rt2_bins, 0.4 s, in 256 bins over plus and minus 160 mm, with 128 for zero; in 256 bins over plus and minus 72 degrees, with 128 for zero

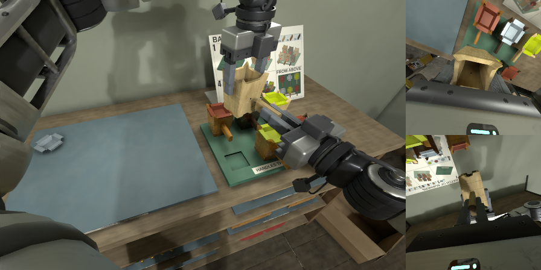R 453 48 1096, 55 84 0, -84 55 0, 13. L 505 126 1115, 0 0 -100, 83 -55 0, 71. Base. Head 26 45. Camera 113 36 1338, 63 32 -71, 45 -90 0

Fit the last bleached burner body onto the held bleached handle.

0 133 136 129 127 128 128 255 128 128 128 128 128 128 113 128 128 128 128 128
